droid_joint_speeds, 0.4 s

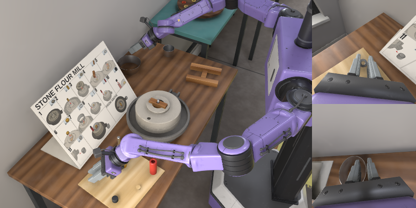R joints 93 41 70 78 46 38 62, 743 -222 72, 76 12 -64, -5 -97 -24, 22. L joints 96 57 62 74 46 43 50, 704 473 43, 67 24 -70, 34 -94 0, 22. Torso joints 623. Camera 358 1040 1065, 14 -67 -72, -98 -21 0

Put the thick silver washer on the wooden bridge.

[0.00, -0.01, 0.00, -0.02, 0.01, 0.00, -0.01, 0.77, 0.44, 0.26, -0.02, 0.66, -0.06, 0.37, -0.25, 0.81, 0.000]
